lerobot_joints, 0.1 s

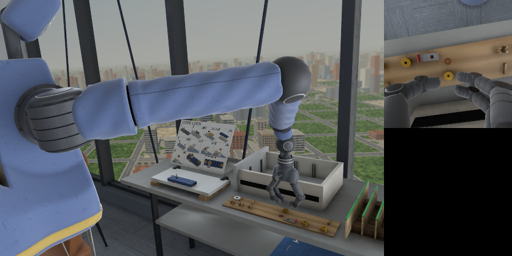R joints 98 34 -125 80 -60 11 50, 883 -324 51, 0 0 -100, 7 100 0, 29, tips 0 -27 158, 15 25 160, -15 25 160. Torso joints 739. Base. Camera -163 -959 684, 64 73 -23, 74 -67 -8
{"j1.pos": 97.9, "j2.pos": 34.2, "j3.pos": -125.1, "j4.pos": 79.8, "j5.pos": -60.4, "j6.pos": 11.3, "j7.pos": 50.5, "grip.pos": 19, "thumb_x.pos": 0.0, "thumb_y.pos": -26.7, "thumb_z.pos": 158.5, "index_x.pos": 15.2, "index_y.pos": 25.1, "index_z.pos": 160.2, "middle_x.pos": -15.2, "middle_y.pos": 24.9, "middle_z.pos": 159.8, "t1.pos": 738.7, "forward.pos": 0.0, "left.pos": 0.0, "turn_left.pos": 0.0}

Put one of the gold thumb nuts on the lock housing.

{"j1.pos": 96.9, "j2.pos": 33.7, "j3.pos": -125.2, "j4.pos": 78.6, "j5.pos": -60.1, "j6.pos": 11.6, "j7.pos": 49.5, "grip.pos": 19, "thumb_x.pos": 0.0, "thumb_y.pos": -26.0, "thumb_z.pos": 159.1, "index_x.pos": 15.2, "index_y.pos": 24.9, "index_z.pos": 160.4, "middle_x.pos": -15.2, "middle_y.pos": 25.1, "middle_z.pos": 160.6, "t1.pos": 738.7, "forward.pos": -0.1, "left.pos": 0.0, "turn_left.pos": 0.0}
